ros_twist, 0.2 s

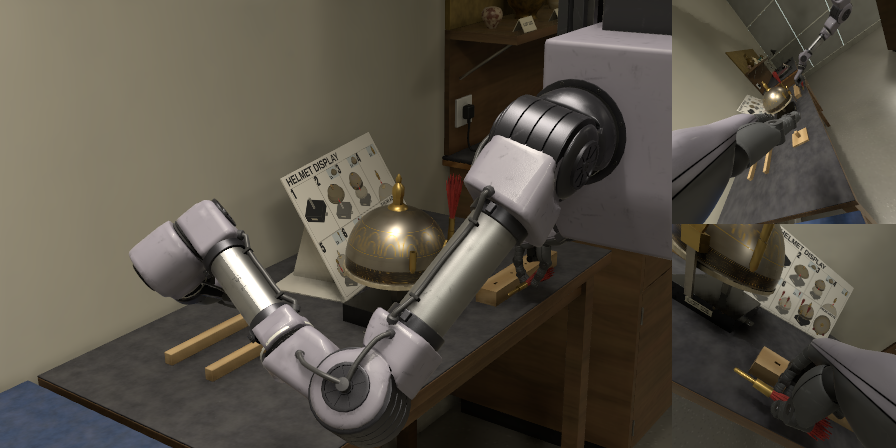R 449 -548 837, 10 4 -99, 99 -8 10, 9, tips 15 33 124, 21 56 125, 5 57 125, -12 41 57, -27 38 53. L 459 311 1045, 6 -18 -98, -25 95 -19, 42, tips 69 -88 86, 30 -140 101, 5 -149 106, -20 -141 101, -44 -119 89. Base. Camera -460 1214 1674, 59 -73 -34, -78 -62 -3

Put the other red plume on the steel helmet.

right_twist: {linear: {x: 0.000, y: 0.000, z: 0.000}, angular: {x: 0.00, y: 0.00, z: 0.00}}
right_gripper: {position: 0.000}
right_thumb: {thumb_x: 0.000, thumb_y: 0.000, thumb_z: 0.000}
right_index: {index_x: 0.000, index_y: 0.000, index_z: 0.000}
right_middle: {middle_x: 0.000, middle_y: 0.000, middle_z: 0.000}
right_ring: {ring_x: 0.000, ring_y: 0.000, ring_z: 0.000}
right_little: {little_x: -0.001, little_y: 0.004, little_z: -0.008}
left_twist: {linear: {x: 0.000, y: 0.000, z: 0.000}, angular: {x: 0.00, y: 0.00, z: 0.00}}
left_gripper: {position: 0.041}
left_thumb: {thumb_x: 0.000, thumb_y: 0.000, thumb_z: 0.000}
left_index: {index_x: 0.000, index_y: 0.000, index_z: 0.000}
left_middle: {middle_x: 0.000, middle_y: 0.000, middle_z: 0.000}
left_ring: {ring_x: 0.000, ring_y: 0.000, ring_z: 0.000}
left_little: {little_x: 0.000, little_y: 0.000, little_z: 0.000}
cmd_vel: {linear: {x: 0.000, y: 0.000}, angular: {z: 0.00}}
